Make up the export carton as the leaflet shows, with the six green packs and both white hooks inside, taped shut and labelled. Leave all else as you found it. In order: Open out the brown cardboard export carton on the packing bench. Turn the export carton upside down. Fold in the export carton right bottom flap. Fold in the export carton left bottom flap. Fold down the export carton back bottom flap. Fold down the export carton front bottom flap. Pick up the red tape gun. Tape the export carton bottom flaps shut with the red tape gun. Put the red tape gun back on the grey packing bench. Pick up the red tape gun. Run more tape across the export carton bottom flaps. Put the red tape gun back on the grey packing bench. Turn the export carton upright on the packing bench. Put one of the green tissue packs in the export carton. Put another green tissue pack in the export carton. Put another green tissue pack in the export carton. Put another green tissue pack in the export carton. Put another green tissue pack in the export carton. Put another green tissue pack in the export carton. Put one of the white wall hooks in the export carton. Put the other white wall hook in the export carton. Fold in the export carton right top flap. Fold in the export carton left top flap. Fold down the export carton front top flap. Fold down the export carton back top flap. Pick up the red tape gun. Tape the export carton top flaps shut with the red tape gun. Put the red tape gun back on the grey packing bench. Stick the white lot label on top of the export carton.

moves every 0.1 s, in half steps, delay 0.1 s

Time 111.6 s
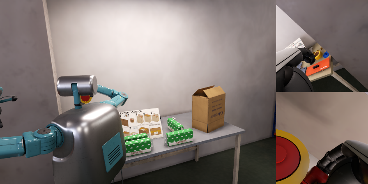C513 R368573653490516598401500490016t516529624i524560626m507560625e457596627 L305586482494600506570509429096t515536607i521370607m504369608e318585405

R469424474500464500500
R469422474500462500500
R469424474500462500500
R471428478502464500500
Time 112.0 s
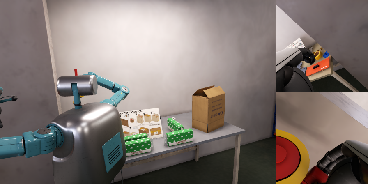C513 R360557647464516592407500463016t516529624i524560626m507560625e460582624 L305586482494600506570509429096t515536607i521370607m504369608e318585405

R473434479502468500500
R477448485500476500500
R485466489500484500500
R494484494
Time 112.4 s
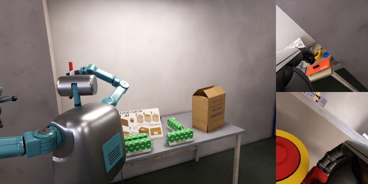C513 R354543641444515581418500443016t516529624i524560626m507560625e461571620 L305586482494600506570509429096t515536607i521370607m504369608e318585405

R498494500
hold
hold
Lt501500500
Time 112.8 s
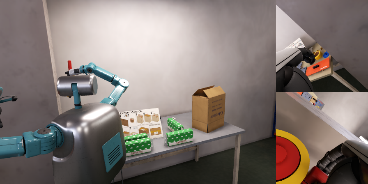C513 R352541641441515579420500440016t516529624i524560626m507560625e460569619 L305586482494600506570509429096t515536607i521370607m504369608e318585405

Lt516490507i501498499m500499500
R502498498 Lt548461510i503494496m500496501
Lt564428497i504490493m500485498
Lt548404474i504489491m500481494
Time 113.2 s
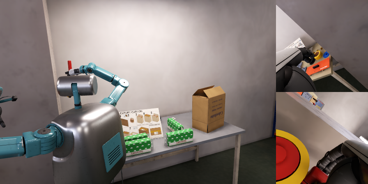C513 R353541641441515579420500441016t516529624i524560626m507560625e460569619 L305586482494600506570509429096t536523614i522367606m504367609e318585405

Lt502402460i503493494m500485494
Lt473430468
Lt471465485m500499499
Lt488490496m500500499
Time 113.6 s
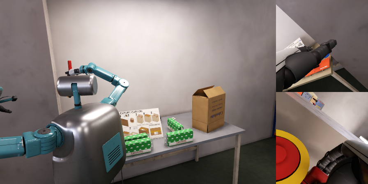C513 R353541641441515579420500441016t516529624i524560626m507560625e460569619 L305586482494600506570509429043t573409579i526356597m504346602e318585405

Lt493496499m500500499 B499499500
Lt495498500 B496496499
B491491497
Lt498499500 B484484496
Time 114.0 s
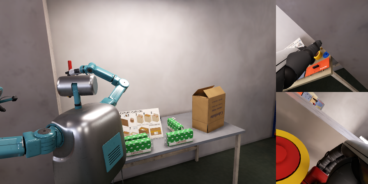C513 R353541641441515580420500441016t516529624i524560626m507560625e461569620 L306586482494600506570509429030t557397575i527356597m504347602e318585405

B477478494
R506498502 B470472492
R504498500502498500500 B465467491
Lt501500500 B461462490
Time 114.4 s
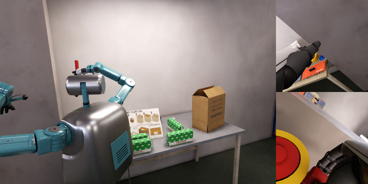C513 R369542647443515581418500442016t516529624i524560626m507560625e476569623 L318586488494600506569509428030t556396575i527356597m504347602e329586412

R504498500500500500500 B457459489
Lt499500500 B454456488
Lt497499500 B453455487
B452454487
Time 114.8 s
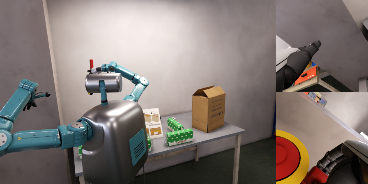C513 R399541656445515582417500445016t516529624i524560626m507560625e505569629 L343586500494600507566509426030t557397575i527356597m504347602e352585423

Lt499499500 B452454487
Lt501500500 B453455487
B455457488
Lt501500500 B458460489
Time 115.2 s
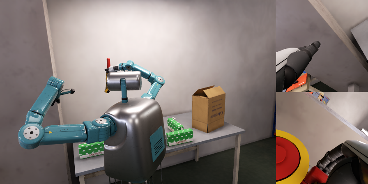C513 R434541666449515584415500448016t516529624i524560626m507560625e539569635 L372586513495600507563509423029t555396575i527356597m504347602e377585435

Lt502501500 B462464490
Lt499500500 B466468491
B472473493
Lt499500500 B478479494
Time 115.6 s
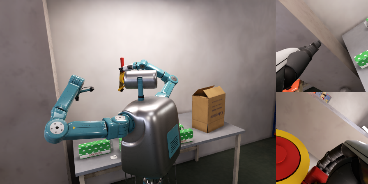C513 R463541673451515586413500451016t516529624i524560626m507560625e566569638 L395586521495600507561509421030t556396575i527356597m504347602e398585444

Rt497524491 Lt501500500 B485485496
B491492498
B496496499
B496494498
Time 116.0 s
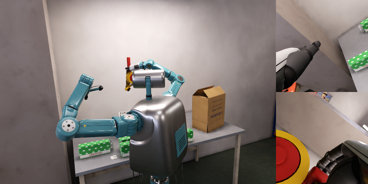C513 R475541676452515587412500452016t515529624i524560626m507560625e578569640 L406586525495600507560509420030t556396575i527356597m504347602e407585447

Lt501500500 B491488497
R505500503 B485479496
Lt499500500 B479471494
Lt497499500 B474465493
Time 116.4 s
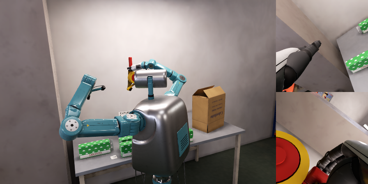C513 R481541678453515587412500453016t515529624i524560626m507560625e585569641 L410586528495600507559509420030t557397574i527356597m504347602e412586450

B469460492
Lt499499500 B466455490
Lt501500500 B464452489
Rt499524491 B462449489
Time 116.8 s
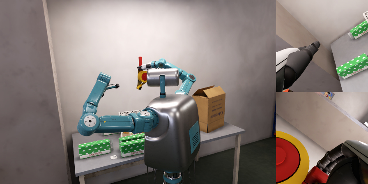C513 R506541687456515588411500455016t515529624i524560626m507560625e608569647 L432586538495600507557509418029t554396575i527356597m504347602e431586460

Lt501500500 B460447489
Lt502501500 B459447489
Lt499500500 B460447489
B462449489
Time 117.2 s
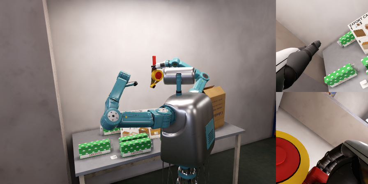C513 R540542697459515590409500458016t515529624i524560626m507561625e640569654 L460586551495600507554509416030t557396574i527356597m504347602e457585473

Lt499500500 B464452489
B466455490
B470460492
B474465493
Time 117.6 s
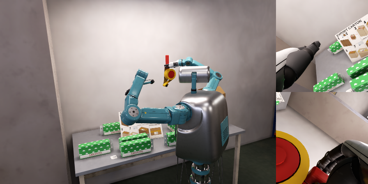C513 R571542705462515591408500461016t515529624i524560626m507561625e670569659 L487586562496600507551509415030t555396574i527356597m504347602e481585485

B479472494
B484479495
B489486497
B495493498
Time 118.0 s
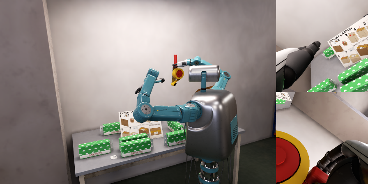C513 R591542710463515592407500463016t515529624i524560626m507561625e688569661 L504586568496600508549509414030t555396574i527356597m504347602e495585491

Rt500524491m499490495 B497496499
B495491498
B490483497
B485474495
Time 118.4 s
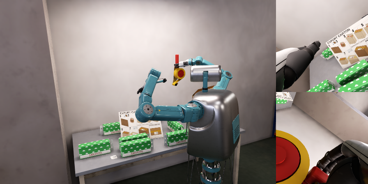C513 R594541711464515592407500463016t515529624i524560626m507560625e693569662 L506586570496600508549509413030t555396574i527356597m504347602e499586493

B480466493
B476460492
B472454491
B470450490
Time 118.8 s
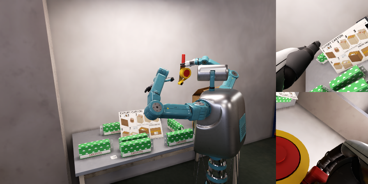C513 R613542717466515593406500465016t516529624i524561626m507560625e710569666 L523586577496600508547509412030t555396574i527356597m504347602e513586500

B468447489
B466444488
B465443488
B465443489
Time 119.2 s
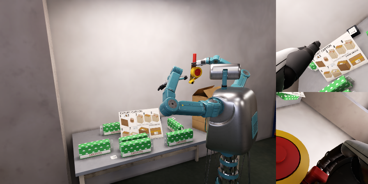C513 R645542725469515594405500469016t516529624i524561626m507560625e741569671 L550586589496600508544509411030t555396574i527356597m504347602e538585512

B466444489
B468446489
B470450489
B473455491
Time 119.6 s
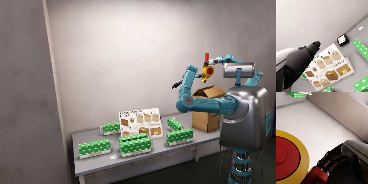C513 R679541733472515595404500472016t516529624i524561626m507560625e773569676 L580586601496600508541509409030t555396574i527356597m504347602e564585524

B476461492
B480467493
B484474494
B489481496
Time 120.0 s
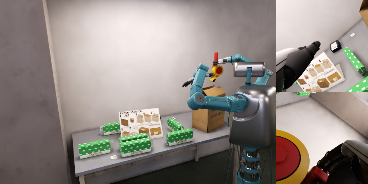C513 R704542738475515596403500474016t516529624i524561626m507560625e796569678 L601586608497600508539509408030t555396574i527356597m504347602e584585532

B494489498
hold
hold
hold
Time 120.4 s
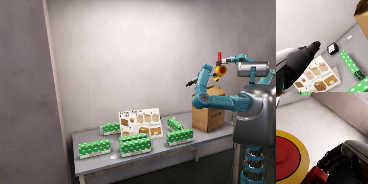C513 R712542740475515596403500475016t516529624i524561626m507560625e803569679 L608586611497600508538509408030t555396574i527356597m504347602e590585535

hold
hold
R500502500 L500504500e497508504
R496514500e499512498 L498516501e492530521
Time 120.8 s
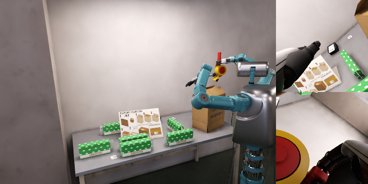C513 R711542740475515596403500475016t516529624i524561626m507560625e803569679 L607586611497600508538509408030t555396574i527356597m504347602e589585535

R496530502e498528501 L498532501e488554535
R499538503e499540503 L498540501e486560536
R502530499t498523492i497486495m499491497e498536501 L500532500e488550530
R504514494 L503516496e493530528
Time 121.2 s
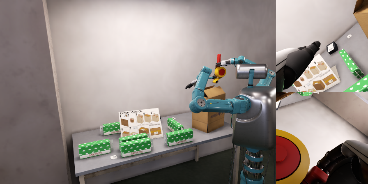C513 R711547741475515596403500475016t516529624i524561626m507560625e802575680 L607592611497600508538509408030t555396574i527356597m504347602e587595540

hold
hold
hold
hold
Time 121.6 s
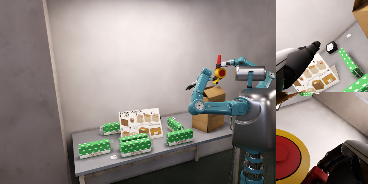C513 R711549740475515596403500475016t515529624i523561626m506561626e803578680 L607594611497600508538509408030t555396574i527356597m504347602e586599543

hold
E511497
E538490
E570481
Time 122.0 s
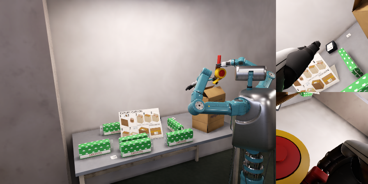C513 R711549740475515596403500475016t515529624i523561626m506560626e803578680 L607594611497600508538509408030t555396574i527356597m504347602e586599543

E594475
E601473
E588477
E557485
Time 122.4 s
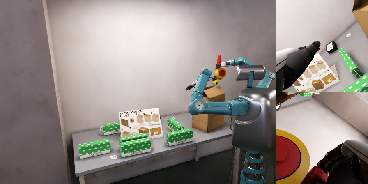C513 R711549740475515596403500475016t515529624i523561626m506560626e802578680 L607594611497600508538509408030t555396574i527356597m504347602e586599543

hold
hold
hold
hold
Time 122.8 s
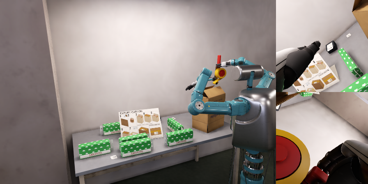C513 R711549740475515596403500475016t515529624i523561626m506560626e803578680 L607594611497600508538509408030t555396574i527356597m504347602e586599543

hold
Rt497523492m500490496
hold
B497498500
B492494500
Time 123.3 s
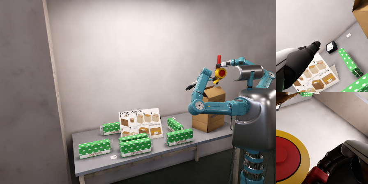C513 R711549740475515596403500475016t515529624i523560626m507560626e803578680 L607594611497600508538509408030t555396574i527356597m504347602e586599543

B491492499
hold
hold
hold
